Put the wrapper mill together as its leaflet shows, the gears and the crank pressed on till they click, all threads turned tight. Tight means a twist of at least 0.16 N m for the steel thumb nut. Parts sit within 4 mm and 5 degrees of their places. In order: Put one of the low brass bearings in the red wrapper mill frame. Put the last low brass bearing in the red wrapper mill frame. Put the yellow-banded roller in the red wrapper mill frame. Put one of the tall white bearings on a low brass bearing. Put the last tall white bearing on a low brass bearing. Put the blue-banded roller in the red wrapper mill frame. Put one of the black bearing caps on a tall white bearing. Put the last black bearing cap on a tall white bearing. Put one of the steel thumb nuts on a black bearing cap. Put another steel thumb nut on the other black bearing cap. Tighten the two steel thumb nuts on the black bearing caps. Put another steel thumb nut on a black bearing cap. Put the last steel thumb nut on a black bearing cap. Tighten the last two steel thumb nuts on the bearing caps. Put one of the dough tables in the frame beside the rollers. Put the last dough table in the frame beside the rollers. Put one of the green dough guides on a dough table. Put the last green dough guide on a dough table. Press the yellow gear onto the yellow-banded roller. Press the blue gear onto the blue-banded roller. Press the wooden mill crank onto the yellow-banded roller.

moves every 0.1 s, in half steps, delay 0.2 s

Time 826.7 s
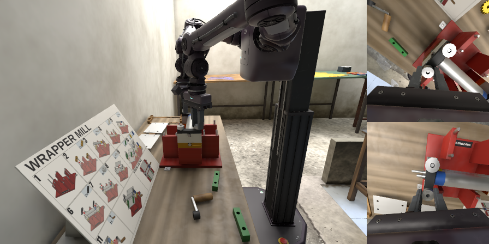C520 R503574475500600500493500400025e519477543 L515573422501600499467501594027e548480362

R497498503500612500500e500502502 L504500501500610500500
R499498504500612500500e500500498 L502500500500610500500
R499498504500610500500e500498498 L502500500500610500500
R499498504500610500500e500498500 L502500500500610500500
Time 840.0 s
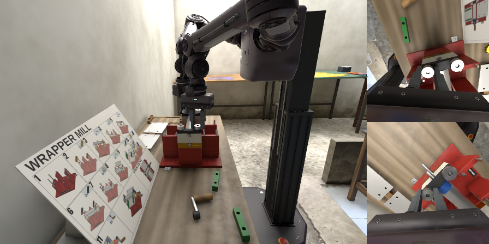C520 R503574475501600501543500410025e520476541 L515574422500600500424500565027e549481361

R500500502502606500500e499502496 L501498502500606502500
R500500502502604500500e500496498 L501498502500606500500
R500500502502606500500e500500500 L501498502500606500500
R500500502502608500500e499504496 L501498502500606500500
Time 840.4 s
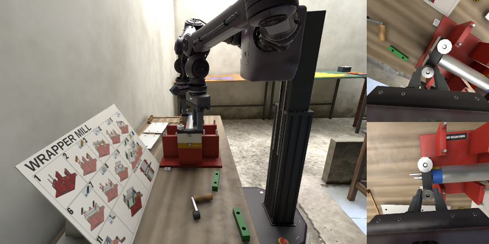C520 R503574475502600500465500406025e519477542 L515574422500600500495500600027e549480362

R501500502502608500500e499506498 L501498502500606500500
R504500501500608500500e500502500 L503500503500606500500
R502498499500608500500e500502502 L504500501500606500500
R502498499500608500500e499504496 L504500501500606500500
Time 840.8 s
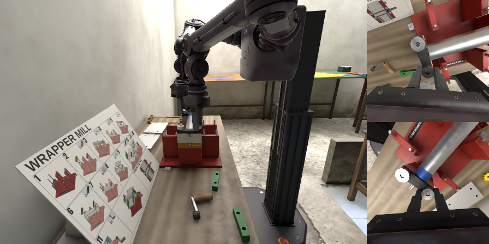C520 R503574476501600500412501452027e519478543 L515574422500600500562500579026e549479362

R500498500500608500500e499504496 L502500500500608500500
R500500502500604500500e500500500 L502498500500606500500
R500500502500586500500e501496496 L501498502500586500500
R500498502500560502500 L501498502500562500500
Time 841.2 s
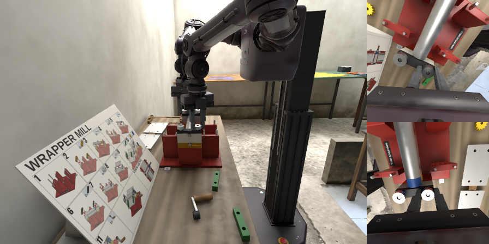C520 R503574475501600499408501540026e519478543 L515574421500600500600500501027e549478362

R501498504502532500500 L501498502500534500500
R501498504500512500500
hold
hold
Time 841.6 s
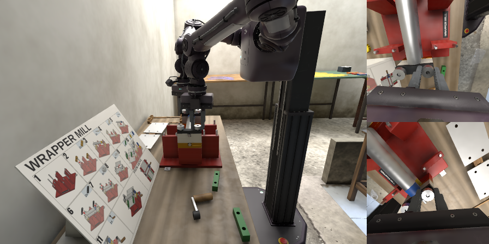C520 R503574475500600499422501563027e519478543 L515574421500600500596500474027e549478362

R501498502500502500513 L503498503500504502514
hold
L503498503500502500500
hold
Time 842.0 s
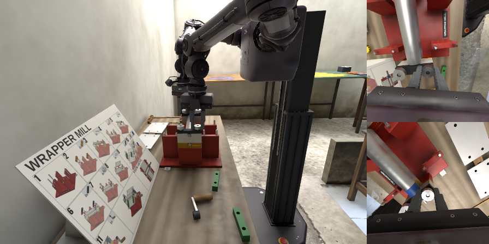C520 R503574475500600499423501563027e519478543 L515574421500600500596500473027e549478362

hold
hold
R503490503 L502488500
R503472503e504478499 L500470500
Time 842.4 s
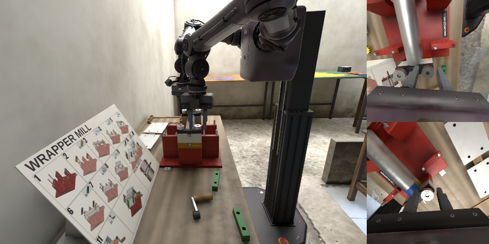C520 R503574475500600499423501564040e519478543 L515574422500600500596500472041e549478362

R504462509e508466502 L497462505500492500540
R505466522500498500500 L490468514500480500540
R506478534 L479482524500464502540
R506492541500496500500 L465494532500446502540
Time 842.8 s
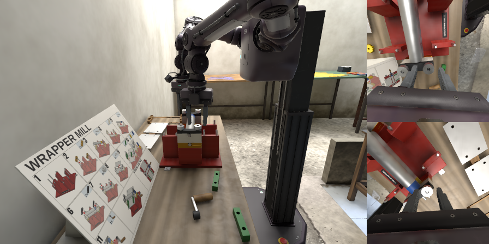C520 R503568476500600499423500564040e521473545 L514568422500600500597500477062e549475363

R507502553 L454500542501430502530
R508508574500494500500 L446504550501416502500e440486551
R512512592500492500500 L445508552501412502500e441488551
R514514605500492500500 L450510551503418503500
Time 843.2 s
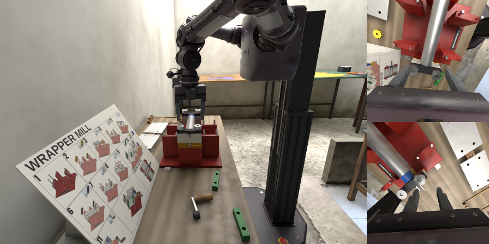C520 R504567487500600499421500562040e523472557 L505567430498600500597502522089e538472371

R515516609500492500500e537500588 L451516547503418503500
R515518609500492500500e543500581 L448522549503414503500
R515518609502494500500 L444528550503410503500
R515518611502494500500 L441530551505408503500
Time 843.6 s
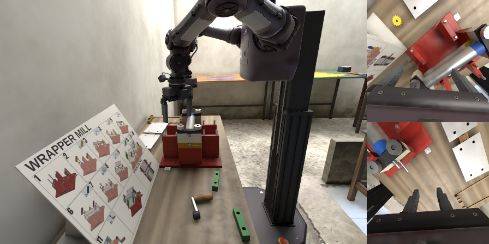C520 R507571513500600499417500556040e531472577 L491571442497600500557502582110e527474382

R513520611500492500500 L440532555505408505500
R513518611500492500500e565514568 L440534555505408503500
R514516605502492500500e566506558 L443536553507406504500
R513514592502492500500 L441538551507406504500
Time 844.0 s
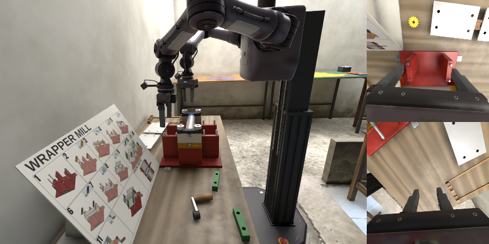C520 R509576537500600499414500551040e546475595 L478579454495600501489499599110e517481395

R511512571 L440538551507406504500
R506508549502498500500e534524527 L440538551510406502500e474544576
R505504528502498500500e517522515 L444538548510412502500
R503500511e505510505 L450532543507422504500
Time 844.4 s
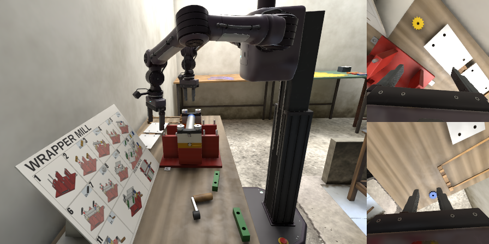C520 R511579554499600499412500548040e558479604 L464588466492600501426493567110e511492410

L460530533507436504500
L472530522505454503500
L482532512504474501500
L490532506502490500500
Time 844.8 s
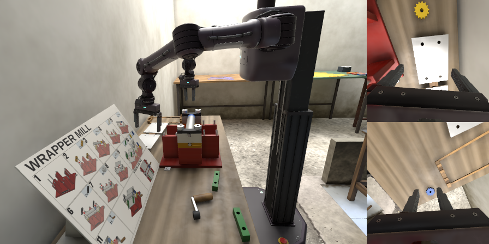C520 R512579556500600500412500547040e559480605 L455595474490599502403490523110e510500422

L498524500
L502510499
hold
hold
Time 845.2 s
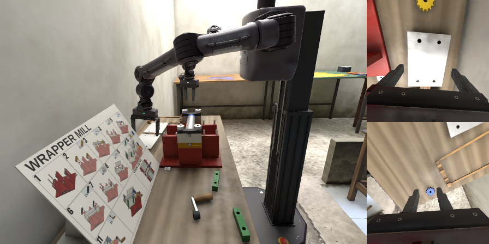C520 R512579556500600500412500547040e559480605 L453601475490599502402490518110e510504426

hold
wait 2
R501498494 L503498495
hold
L501498494
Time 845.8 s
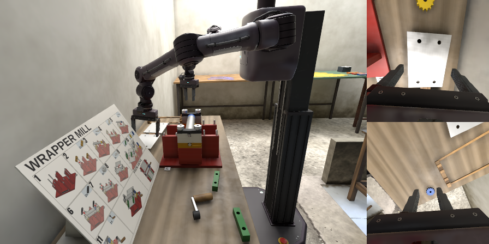C520 R512579556500600500412500547040e559480604 L453601475490599502402490519110e510504425

hold
L502498499
L504500499
L502508499
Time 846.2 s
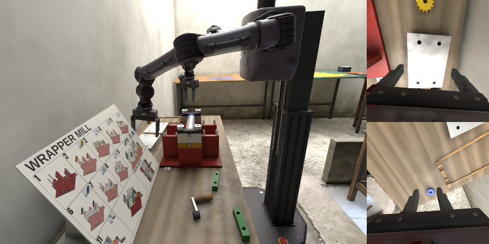C520 R512579555500600500412500547040e558480604 L453601474490599502402490518110e510503425

L502516499500498502500
L502518500
L500518500
L500518498
